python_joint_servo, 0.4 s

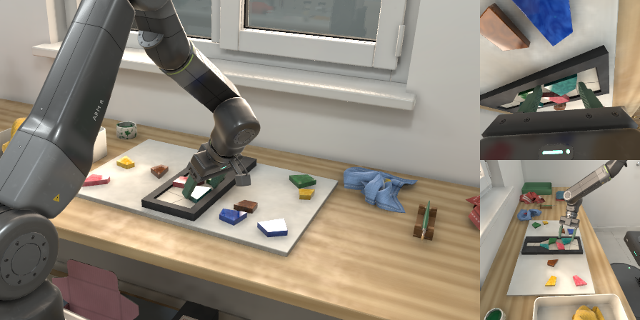R joints 5 46 81 41 51 78, 601 14 48, 18 49 -85, -94 33 0, 70. Torso joints 378. Base. Camera -330 -565 605, 81 42 -41, 47 -88 3
arm.servo_j([0.092, 0.810, 1.415, 0.708, 0.896, 1.370])
arm.gripper.move(0.070)
torso.move(0.378)
base.move(0.000, 0.000, 0.000)

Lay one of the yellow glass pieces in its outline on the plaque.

arm.servo_j([0.081, 0.789, 1.373, 0.604, 0.950, 1.441])
arm.gripper.move(0.045)
